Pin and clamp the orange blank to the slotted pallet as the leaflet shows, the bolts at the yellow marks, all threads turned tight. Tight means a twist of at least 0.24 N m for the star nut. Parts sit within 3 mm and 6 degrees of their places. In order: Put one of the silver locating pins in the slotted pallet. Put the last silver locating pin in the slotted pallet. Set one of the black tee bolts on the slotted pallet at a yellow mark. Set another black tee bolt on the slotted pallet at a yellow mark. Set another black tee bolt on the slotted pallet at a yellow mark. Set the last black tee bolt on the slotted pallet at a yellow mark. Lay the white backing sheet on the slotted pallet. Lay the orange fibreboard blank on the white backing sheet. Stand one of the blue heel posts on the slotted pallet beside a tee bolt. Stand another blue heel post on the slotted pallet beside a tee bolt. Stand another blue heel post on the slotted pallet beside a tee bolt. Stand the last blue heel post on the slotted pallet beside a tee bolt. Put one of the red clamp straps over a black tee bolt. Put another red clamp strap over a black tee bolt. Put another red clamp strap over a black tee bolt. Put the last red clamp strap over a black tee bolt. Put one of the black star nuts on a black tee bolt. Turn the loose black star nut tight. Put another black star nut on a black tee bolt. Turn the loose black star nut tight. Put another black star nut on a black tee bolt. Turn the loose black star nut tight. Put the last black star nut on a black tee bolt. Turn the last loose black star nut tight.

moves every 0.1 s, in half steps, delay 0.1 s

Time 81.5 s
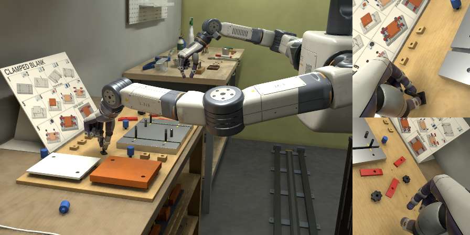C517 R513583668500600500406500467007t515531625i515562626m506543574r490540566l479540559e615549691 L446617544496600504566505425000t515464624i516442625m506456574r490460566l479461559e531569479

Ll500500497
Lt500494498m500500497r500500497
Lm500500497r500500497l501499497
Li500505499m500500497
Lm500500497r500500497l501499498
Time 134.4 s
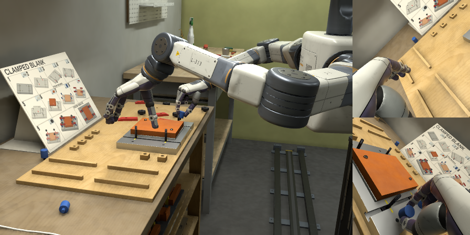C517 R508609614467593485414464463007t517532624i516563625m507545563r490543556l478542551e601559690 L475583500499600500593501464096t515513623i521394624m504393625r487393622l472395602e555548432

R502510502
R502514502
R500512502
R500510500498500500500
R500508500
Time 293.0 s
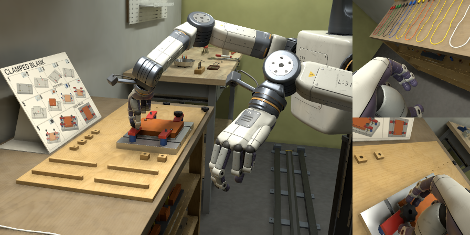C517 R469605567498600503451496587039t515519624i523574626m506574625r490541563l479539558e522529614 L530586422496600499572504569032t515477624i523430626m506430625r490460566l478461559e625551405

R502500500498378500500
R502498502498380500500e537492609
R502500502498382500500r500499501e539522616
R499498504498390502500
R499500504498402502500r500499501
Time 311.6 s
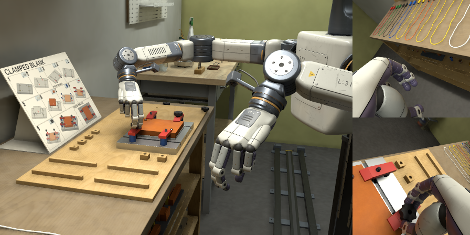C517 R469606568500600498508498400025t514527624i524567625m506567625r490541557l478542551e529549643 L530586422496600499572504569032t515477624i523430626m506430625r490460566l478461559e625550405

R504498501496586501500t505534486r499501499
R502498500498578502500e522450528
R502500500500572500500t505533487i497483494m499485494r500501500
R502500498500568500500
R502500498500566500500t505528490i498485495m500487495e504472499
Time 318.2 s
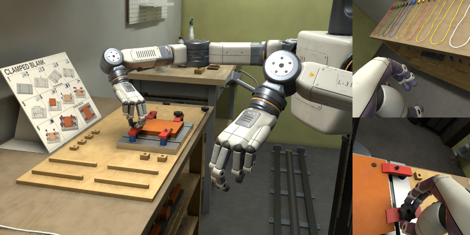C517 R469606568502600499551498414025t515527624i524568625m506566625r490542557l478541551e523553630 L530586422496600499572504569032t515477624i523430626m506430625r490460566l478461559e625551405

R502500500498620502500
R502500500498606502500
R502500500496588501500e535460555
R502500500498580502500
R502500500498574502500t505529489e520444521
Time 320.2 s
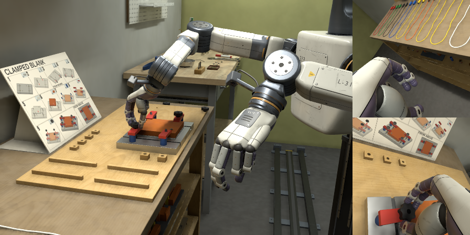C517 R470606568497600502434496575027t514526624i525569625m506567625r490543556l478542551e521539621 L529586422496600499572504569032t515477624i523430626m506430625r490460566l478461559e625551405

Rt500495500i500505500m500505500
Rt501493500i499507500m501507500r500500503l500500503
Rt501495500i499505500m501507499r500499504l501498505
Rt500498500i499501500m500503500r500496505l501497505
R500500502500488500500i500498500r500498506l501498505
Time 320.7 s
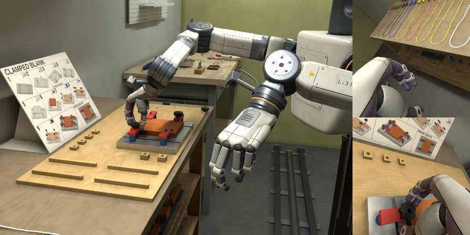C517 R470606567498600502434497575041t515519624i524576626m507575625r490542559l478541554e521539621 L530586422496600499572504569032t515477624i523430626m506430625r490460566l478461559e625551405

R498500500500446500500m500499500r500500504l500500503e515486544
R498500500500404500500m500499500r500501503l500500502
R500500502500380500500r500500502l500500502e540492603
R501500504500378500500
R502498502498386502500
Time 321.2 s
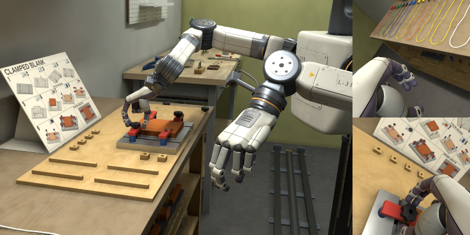C517 R470606567497600501402497519040t515519624i524574626m506574625r490541565l478539559e528538639 L530586422496600499572504569032t515477624i523430626m506430625r490460566l478461559e625551405

R500500500498396502500r500500501e540494567
R500500502498408500500
R498496502498420500500
R500498502498430502500
R498498502498434502500
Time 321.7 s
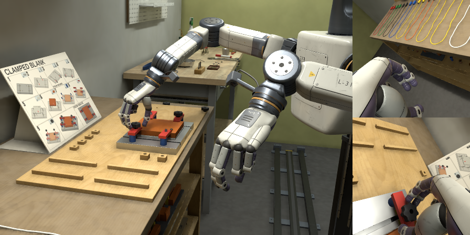C517 R470606567498600499419498441040t515519624i524574626m506574625r490541566l478539560e535538650 L530586422496600499572504569032t515477624i523430626m506430625r490460566l478461559e625551405

R498500502498434502500e499536506
R496498499498432500500
R498502502500430500500
R498500500500424500500
R498500500500412500500
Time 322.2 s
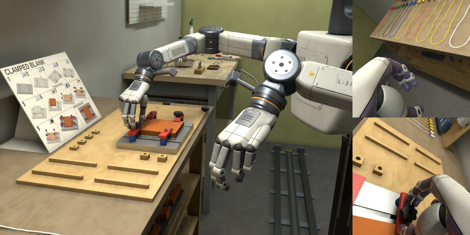C517 R469606568499600497465497406040t515519624i524574626m506574625r490541566l478539560e533548649 L530586422496600499572504569032t515477624i523430626m506430625r490460566l478461559e625551405

R498500500500402500500
R498502500500390500500
R498502498500382500500e447514373
R499500496500376500500
R497498497502378500500
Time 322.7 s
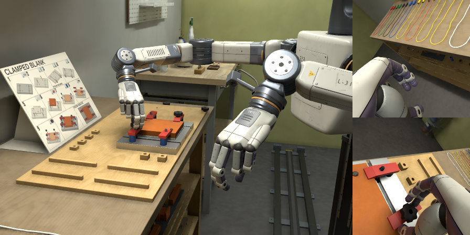C517 R469607568502600496554496416039t515519624i524574626m506574625r490541566l478539560e521554623 L529586422496600499572504569032t515477624i523430626m506430625r490460566l478461559e625551405

R498498498502400500500
R500498498504436501500t500503500i500496500m500496500
R500498502504468501500t500512500i500487500m500488500
R500498502m500488500
R500500502t500510500i500494500m500495500
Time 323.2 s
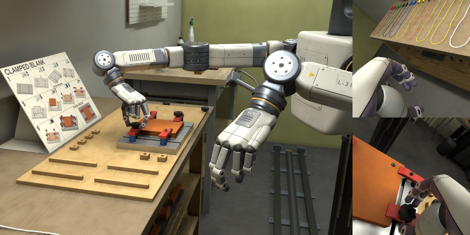C517 R469606567504600497593496463028t514524624i524568626m506568626r490541566l478539560e518554599 L530586422496600499572504569032t515477624i523430626m506430625r490460566l478461559e625551405

Rt502512497i498493498m500495498r500500499l500500499
Rt504528490i497486495m499488494r500500497l500500497
Rt506541481i496478491m499480490l501500497
Rt506541481i497477491m499480490r500500497
Rt506542480i496475490m499478490r500500497l501501498
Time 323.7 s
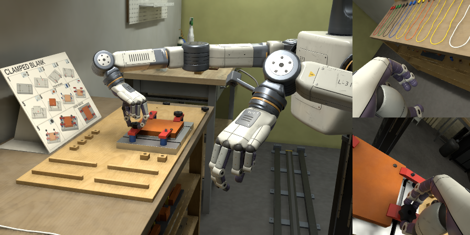C517 R469606568503600499593496463024t514527624i524566626m506566625r490541563l479539557e518554600 L529586422496600499572504569032t515477624i523430626m506430625r490460566l478461559e625551405

Rl501500498
Rm500479490r500500497l500500498
Rm502480491r500500497l500500498
R500500500500514500500t505540481i499475491m503481491l500500498
R500500500500552500500t504540482i499476491r500501497l500501498e503494585
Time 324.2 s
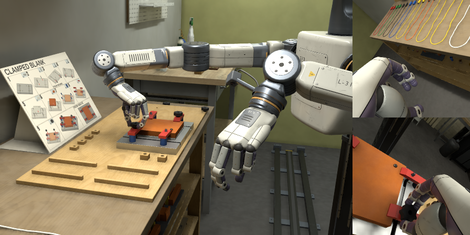C517 R469606568503600499593497462024t515526624i522567626m504565625r490541559l479540554e518554601 L530586422496600499572504569032t515477624i523430626m506430625r490460566l478461559e625551405

R502500502500588500500t504539483m500481492l500501498
R503500505500606500500t504537484i496479492m498482492
R502500502498610500500t507535485i496481493r499501499l500501499e540500649
R502500500498608502500t508534486m500482492l500501499
R502500500498606502500t509533487i495482494
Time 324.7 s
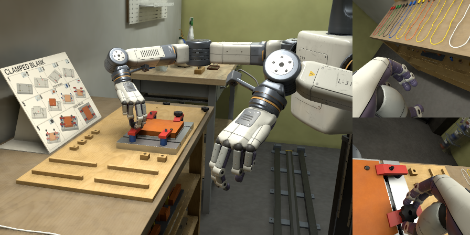C517 R469606568502600498540497408024t511527624i526564625m506566626r490542557l478541552e525553635 L530586422496600499572504569032t515477624i523430626m506430625r490460566l478461559e625551405

R502500500498604502500m499483492r500501499e548476595
R502500500498598500500m499483493
R502500500498588502500t509533488e531450546
R502500500498576502500
R502500500500572502500t510533487
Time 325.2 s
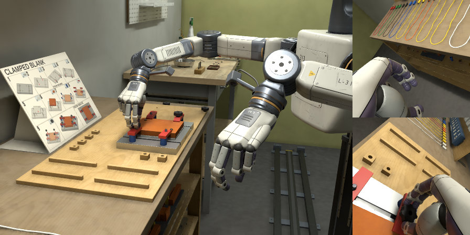C517 R469606567499600497459497409024t511526624i524565626m506566626r490543556l478542551e534544650 L530586422496600499572504569032t515477624i523430626m506430625r490460566l478461559e625551405

R502500500500570500500
R504500501500568500500e501476496
R502500500500566500500t512534486i497481493m499481492e497508497
R502500500500548500500
Rt514534486m499481491
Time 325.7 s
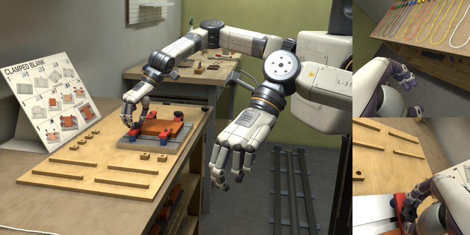C517 R469606567497600498415496448024t509527624i525564626m507567626r490543556l478542551e534541651 L529586422496600499572504569032t515477624i523430626m506430625r490460566l478461559e625551405

hold
hold
R502500500502540500500t515534486e489530487
R502500500502580500500e476544470
R500498500500576500500t516535486i495480493m498480491
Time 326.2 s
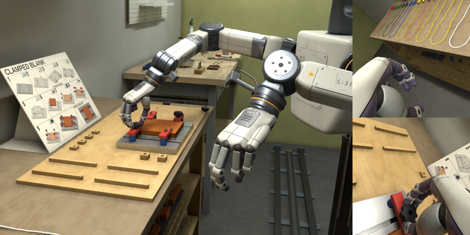C517 R469606567497600499407497464024t510527624i526564626m507567626r490543556l478542551e532546648 L529586422496600499572504569032t515477624i523430626m506430625r490460566l478461559e625551405

R500498500500538500500
hold
Rt517535485
hold
Rt511524493i497486496m500487495
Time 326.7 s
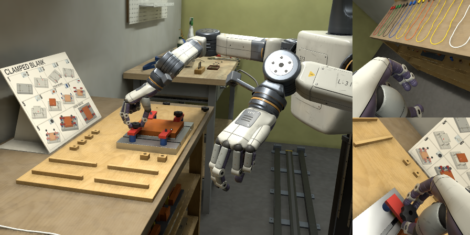C517 R469606567496600499401496488024t512527624i525565626m505567626r490543556l478542551e531547646 L529586422496600499572504569032t515477624i523430626m506430625r490460566l478461559e625551405

Rt501506499i499497499m500497499
Rt497499500i500501500m500502500
Rt498497500i500503500m500504500
Rt500494500i500507500m500506500r500500501l500500501
Rt502492499i499510499m501508499r500500503l501498503
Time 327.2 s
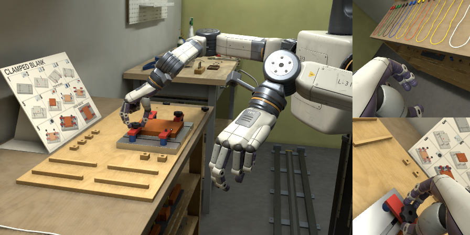C517 R469606567497600499401497489030t511524624i525568626m505570626r490543556l478542551e531547646 L530586422496600499572504569032t515477624i523430626m506430625r490460566l478461559e625551405

Rt503495500i499508499m501504500r500499504l501497504
Rt503499500i499503499r500498507l501498505
R500500498500488500500i500499500m500499500r500499504
R502502500500452500500i500498500r500501503l500500502
R501502504500422500500r500500502l500500502e526496539
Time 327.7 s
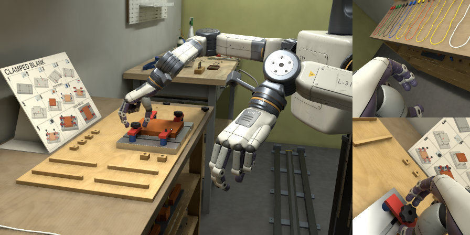C517 R469606567497600499402497483041t515519624i524575625m506575626r490541563l479539557e532547648 L530586422496600499572504569032t515477624i523430626m506430625r490460566l478461559e625551405

R501500506500414500500m500499500r500500502
R500498502498418500500l500500502
R498498500498422500500r500500502
R496498499498426502500r500499501
R496500499498426502500r500499501e492534490
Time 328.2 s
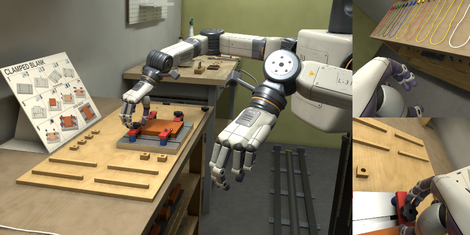C517 R470606568498600498437497423040t515519624i524574625m506574625r490541565l478539559e535548652 L530586422496600499572504569032t515477624i523430626m506430625r490460566l478461559e625550405

R498500500498432502500t500501500e484548478
R500500500500446500500
R500500500500464500500t500509500i500491500m500490500
R500500500500482500500t500512500i500488500m500488500
Rt500511500i500488500m500489500
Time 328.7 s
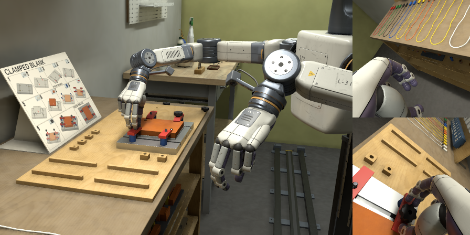C517 R469606568499600496478496403031t515523624i524570625m506569626r490540566l478539559e532555648 L529586422496600499572504569032t515477624i523430626m506430625r490460566l478461559e625550405

Rt500501500i500499500m500498499
Rt501514496i498494498m500492496r500500499
Rt503530489i497487495m500485492r500500497l501500498
Rt505542480i497479492m499478489
Ri497479492r500500497l501501497
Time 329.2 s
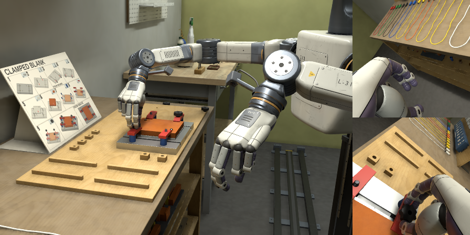C517 R469606568499600496479496402025t515527624i524567626m506567626r490540564l479539558e532555648 L530586422496600499572504569032t515477624i523430626m506430625r490460566l478461559e625550405

Rt505541480i497477491m499477489r500500497
Rt505540481l501500498
Rr500500497l500500498
hold
Ri495478492m501478490r500501497l500500498
R500500500500502500500
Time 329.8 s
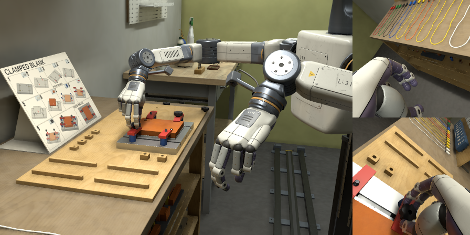C517 R469606568499600496478496402024t515527624i525566625m505566625r490540559l479540554e532555648 L530586422496600499572504569032t515477624i523430626m506430625r490460566l478461559e625550405

R502500500500526500500t504539481r500501498l500501498
R502500500500556500500
R502500500500568500500t505539482i496479492m498479490r499501498l500501498
R500498502500546502500
Rt513538484i497482494m498477490l500501499
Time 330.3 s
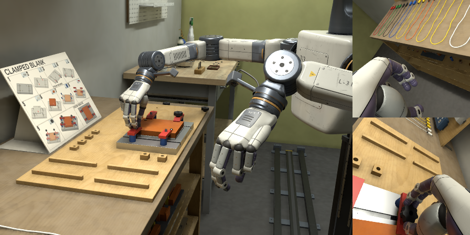C517 R470606567498600497445496416023t506528623i524564625m506568626r490542556l478541551e535552652 L530586422496600499572504569032t515477624i523430626m506430625r490460566l478461559e625550405

Rt516537484i497483494r500502499
R495498505500502500500t517537485i497484494
Rt516534487i496485495m498479491r500501500
Rt508517496i498493498m498489497
Rt499500500i500501500m499500500r500499500
Rt499498500i500502500m500502500
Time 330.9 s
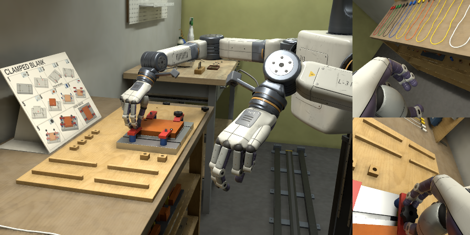C517 R470606567498600496444496417025t507526624i525564625m507568627r490543556l478542551e535552653 L530586422496600499572504569032t515477624i523430626m506430625r490460566l478461559e625550405

Rt500496500i500504500m501504500
Rt503491500i500509500m500508499r500498502l500499502
Rt506493501i499509500r500499504
Rt507496501i498507500m499502499r500499504l501498506
Rt505500501i498502500r500499507l501499503
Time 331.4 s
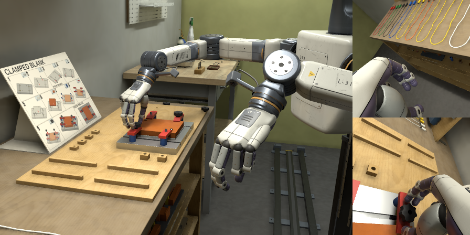C517 R469606568498600497444496418043t511518624i525575626m507576626r490541559l478541554e535552653 L530586422496600499572504569032t515477624i523430626m506430625r490460566l478461559e625550405

Rt503502500i499499500r500499505
Rt502501500r500500504l500500502
Rm500499500r500500502l500500503
Rr500500502l500500502
Rl500500502
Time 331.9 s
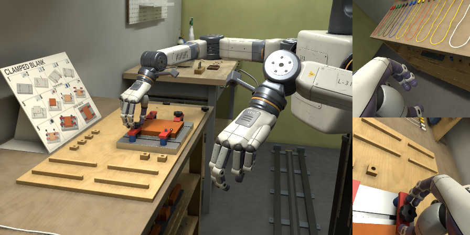C517 R469606568498600497444496417040t515519625i524574625m506574625r490540565l478540558e535552653 L530586422496600499572504569032t515477624i523430626m506430625r490460566l478461559e625550405

R500500500500494500500
R500500500500468500500
R498500500500446500500l501499501
R498500500500450500500
R500500500500468500500t500508500i500492500m500493500
R500500500500484500500t500513500i500488500m500488500
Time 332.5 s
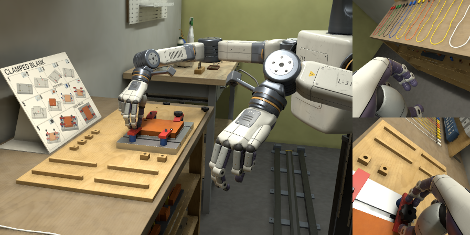C517 R469606568499600496470496405039t515519625i524574625m506574625r490540566l479539560e533555649 L529586422496600499572504569032t515477624i523430626m506430625r490460566l478461559e625550405

Ri500488500m500488500
Rt501510497i499496498m500496498r500500499l500500499
Rt503526490i498490496m499490494r500500497l500500498
Rt505540481i497483493m499483490l501500497
Ri497481493m499482491r500500497
